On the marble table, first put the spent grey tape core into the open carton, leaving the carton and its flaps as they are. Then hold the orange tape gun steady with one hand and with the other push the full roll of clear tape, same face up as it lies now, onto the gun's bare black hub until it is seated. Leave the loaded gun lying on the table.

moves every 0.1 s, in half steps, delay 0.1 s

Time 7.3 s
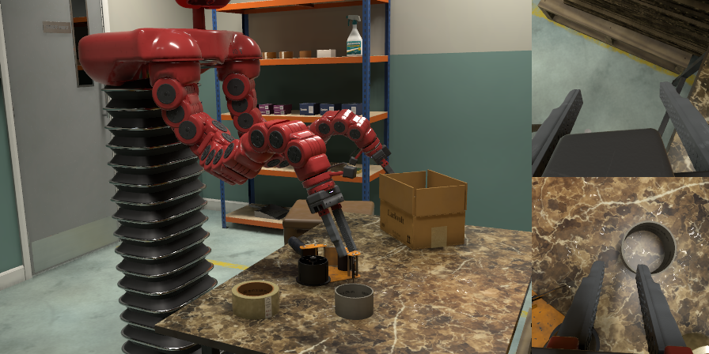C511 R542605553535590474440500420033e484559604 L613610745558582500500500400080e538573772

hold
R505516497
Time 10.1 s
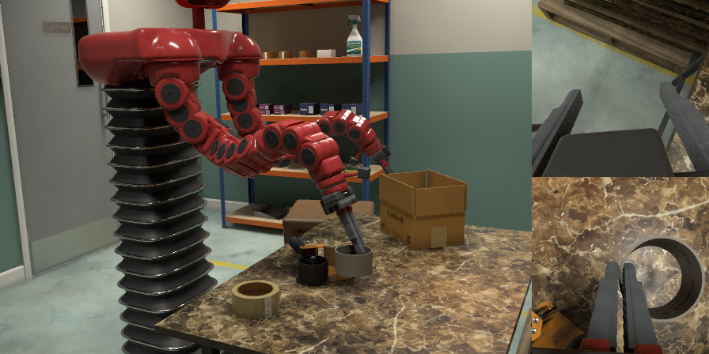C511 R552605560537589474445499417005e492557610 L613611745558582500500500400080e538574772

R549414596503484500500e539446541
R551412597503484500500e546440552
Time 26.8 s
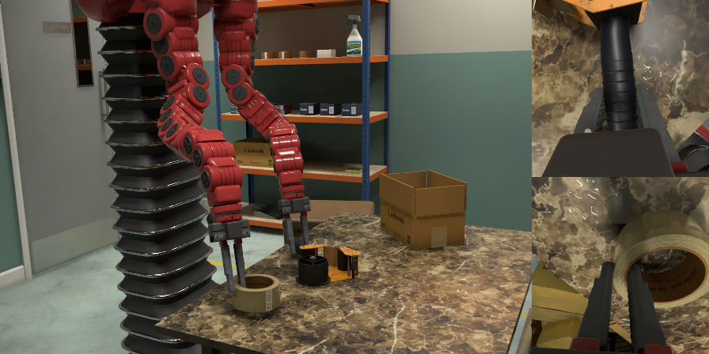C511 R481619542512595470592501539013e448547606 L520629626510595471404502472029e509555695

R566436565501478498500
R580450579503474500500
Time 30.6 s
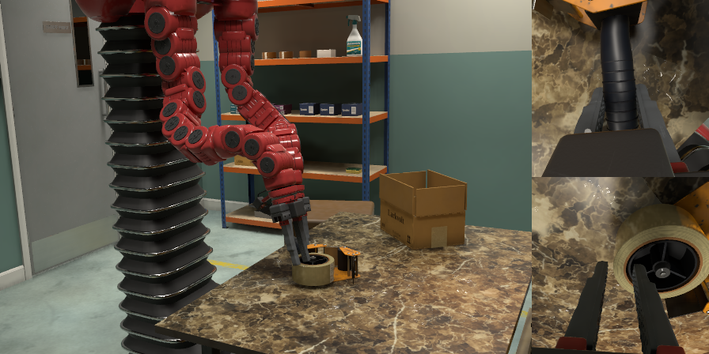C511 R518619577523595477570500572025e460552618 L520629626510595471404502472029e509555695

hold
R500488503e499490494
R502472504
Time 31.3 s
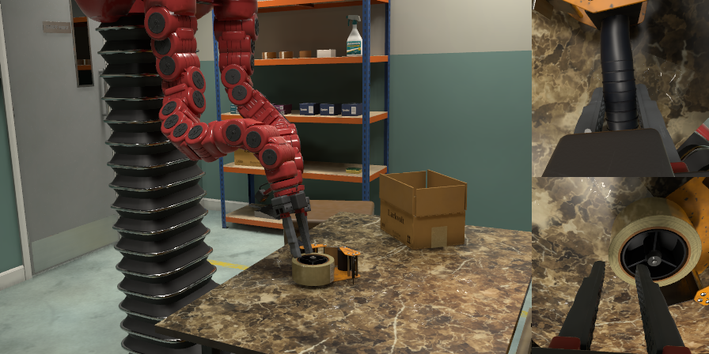C511 R520614579523595477570500572038e460550618 L520629626510595471404502472029e509555695

R537502534500500503535
R527514527
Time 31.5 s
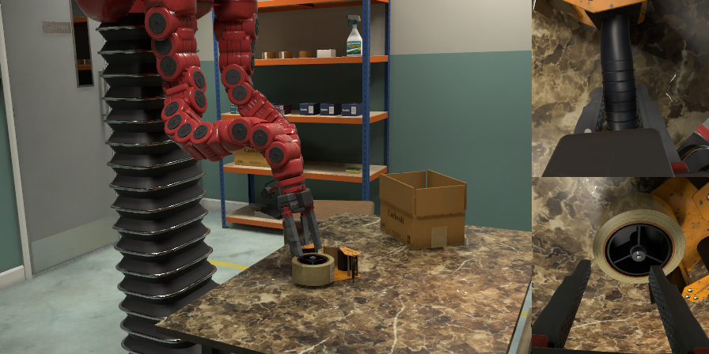C511 R523614581522595478570500572065e463550619 L520629626510595471404502472029e509555695

R516524518
R508526509
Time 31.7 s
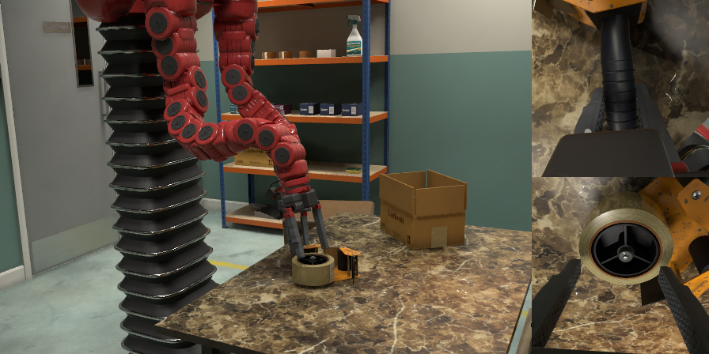C511 R525615583521595478570501572080e465550620 L520629626510595471404502472029e509555695

R503524505
R500520503
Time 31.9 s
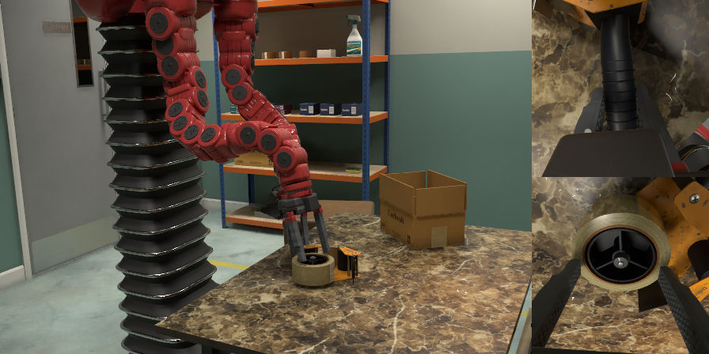C511 R526618584521595478570501572080e467552621 L520629627510595471404502472029e509555696

R498520503
R496524502
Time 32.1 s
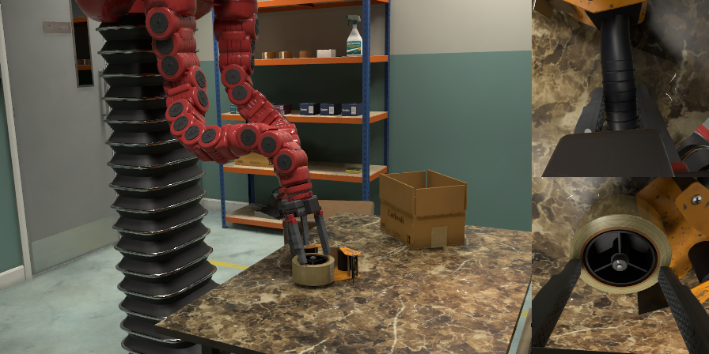C511 R527619584522595478570501572080e467552621 L520629627510595471404502472029e509555695

R496526502
R496526502502500501500
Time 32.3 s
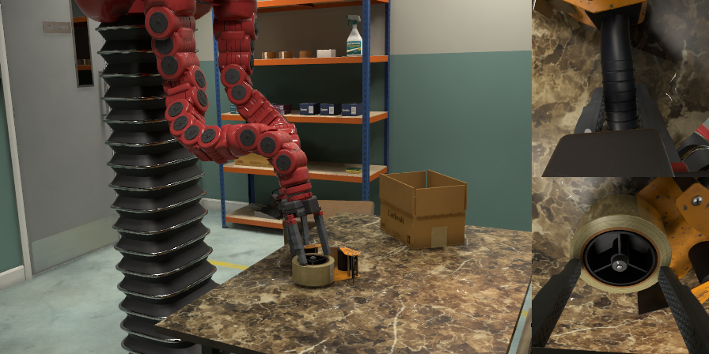C511 R527619584522595477570501572080e467552622 L520629627510595471404502472029e509555695

R496516502
R496500502
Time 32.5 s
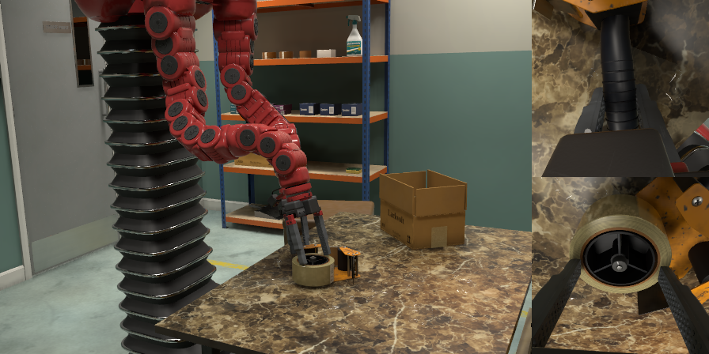C511 R526619584523595477570501572080e467553622 L520629627510595471404502472029e509555695

R496494502
R496492502
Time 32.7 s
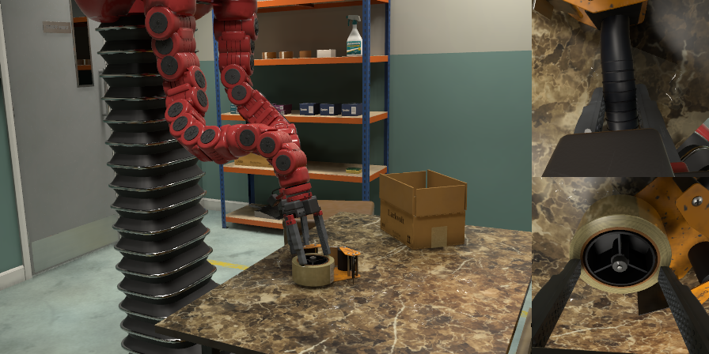C511 R526619584522595478570500572080e467553622 L520629627510595471404502472029e509555695

hold
R498494503
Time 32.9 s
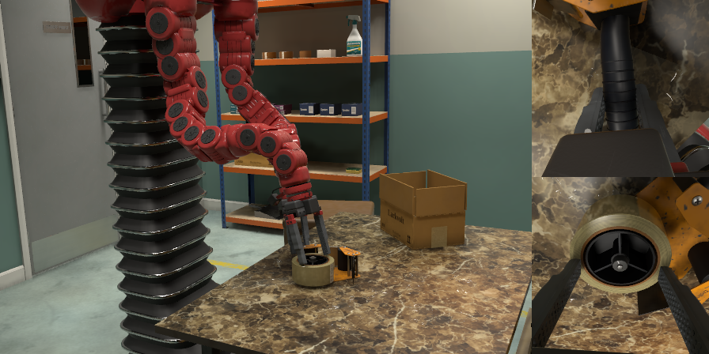C511 R526619584522595478570500572080e467552621 L520629627510595471404502472029e509555696

hold
hold
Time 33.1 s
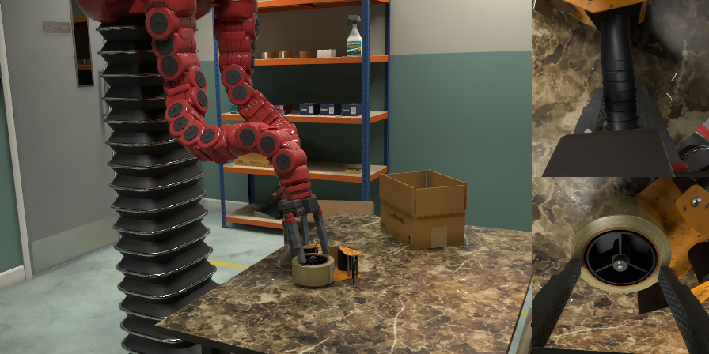C511 R526618584522595478570501572080e466552621 L520629627510595471404502472029e509555695

R499476502 L499498502500500500525
R496452502 L499494502
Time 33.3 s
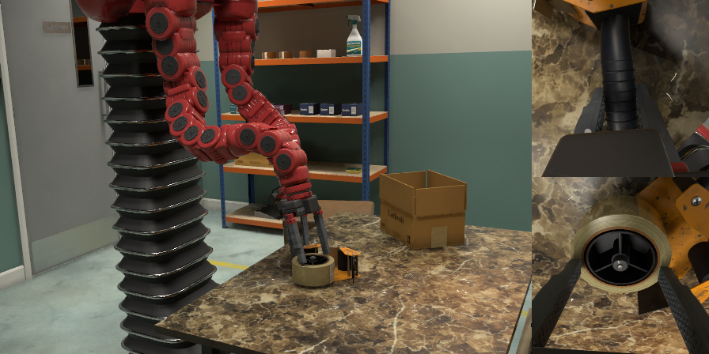C511 R526618584522595478570501572080e467552621 L520629627510595471404502472029e509555696

R488422503 L498480506
R476404504 L496460512
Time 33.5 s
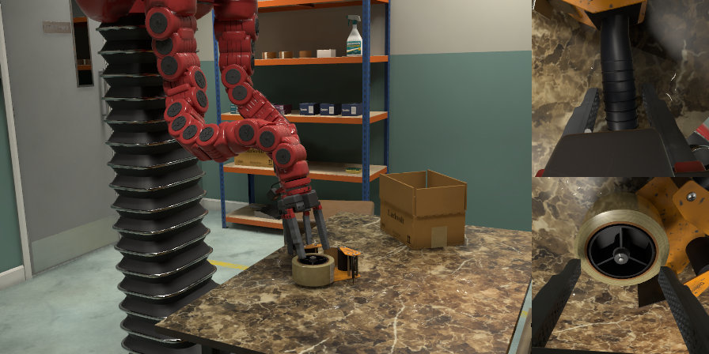C511 R526614584522595478570501572080e466551621 L520629627510595471404502472051e509555695

R461398507 L494434521e528470522
R453400508e457450471 L488412524
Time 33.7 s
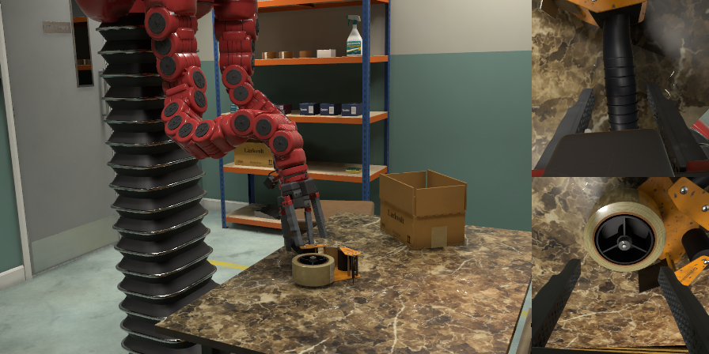C511 R524605584522595477570501572080e464548619 L520625628511595471404502472054e510554697

R454416507e457446468 L488402531
R462436506e464448468 L487404533
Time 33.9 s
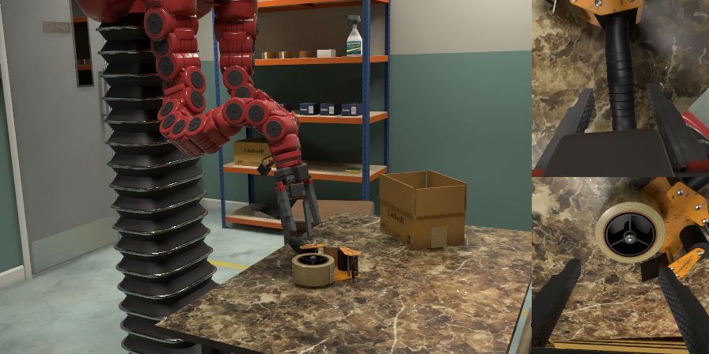C511 R520597585523595477570501572080e460545617 L519618630511595470404502472054e513551699

R476464504 L492418529
R488482503 L493438522
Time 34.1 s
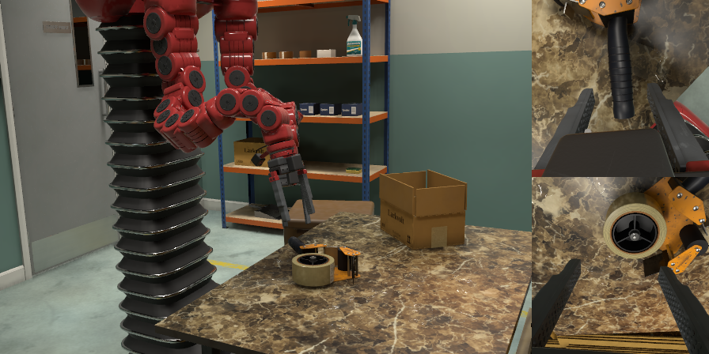C511 R517592585522595477570501572080e456540615 L518609632511595470404502472054e515547702

L496462515
hold
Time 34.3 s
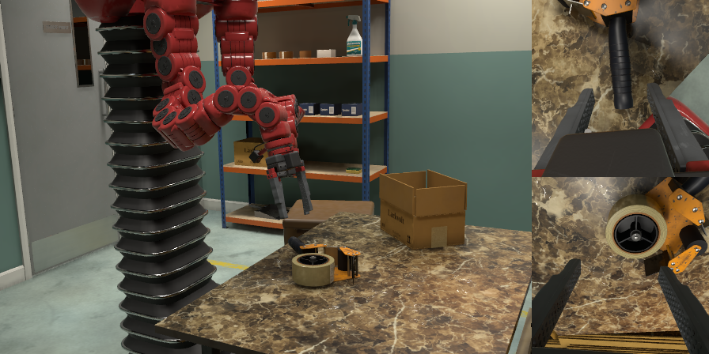C511 R516591585522595478570501572080e455538614 L517604634511595470404502472054e517544703

hold
hold
